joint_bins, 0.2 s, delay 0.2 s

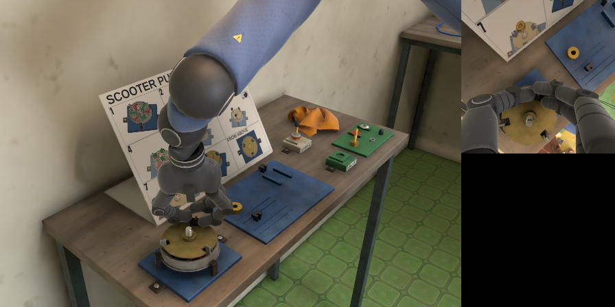R joints 128 -5 -118 103 -69 25 -33, 676 134 72, 17 -25 -95, -73 -68 5, 2, tips 0 -16 159, 15 1 155, -15 16 161. Torso joints 539. Base. Camera 194 655 642, 52 -68 -51, -79 -61 1

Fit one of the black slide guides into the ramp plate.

128 128 128 128 128 128 128 23 128 125 128 128 133 128 128 131 128 128 128 128 128
